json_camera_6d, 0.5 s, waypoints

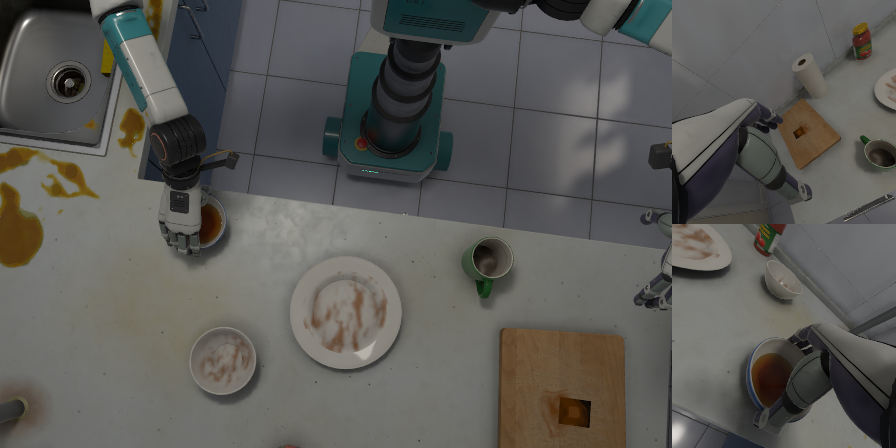R -266 -4 1120, -1 16 99, -16 97 -16, 93, tips 17 -13 120, 21 109 116, 4 108 121, -13 106 119, -29 99 100. L 426 49 783, -1 16 99, 13 -98 16, 93, tips 15 10 122, 21 -103 119, 4 -105 123, -13 -106 119, -28 -102 98. Camera 1157, 1 -16 -99
{"right": {"position": [-0.266, -0.004, 1.120], "rotation": [0.987, 0.163, -0.018, -0.163, 0.973, -0.161], "gripper": 0.093, "thumb": [0.017, -0.013, 0.120], "index": [0.021, 0.109, 0.116], "middle": [0.004, 0.108, 0.121], "ring": [-0.013, 0.106, 0.119], "little": [-0.029, 0.099, 0.100]}, "left": {"position": [0.426, 0.049, 0.783], "rotation": [-0.991, -0.134, 0.014, 0.134, -0.978, 0.160], "gripper": 0.093, "thumb": [0.015, 0.010, 0.122], "index": [0.021, -0.103, 0.119], "middle": [0.004, -0.105, 0.123], "ring": [-0.013, -0.106, 0.119], "little": [-0.028, -0.102, 0.098]}}

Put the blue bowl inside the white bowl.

{"right": {"position": [-0.256, -0.001, 1.098], "rotation": [0.986, 0.163, -0.018, -0.164, 0.974, -0.156], "gripper": 0.092, "thumb": [0.013, 0.003, 0.122], "index": [0.021, 0.094, 0.120], "middle": [0.004, 0.098, 0.123], "ring": [-0.012, 0.103, 0.120], "little": [-0.029, 0.099, 0.099]}, "left": {"position": [0.425, 0.050, 0.783], "rotation": [-0.991, -0.134, 0.014, 0.134, -0.978, 0.160], "gripper": 0.093, "thumb": [0.015, 0.010, 0.122], "index": [0.021, -0.103, 0.119], "middle": [0.004, -0.105, 0.123], "ring": [-0.013, -0.106, 0.119], "little": [-0.028, -0.102, 0.098]}}
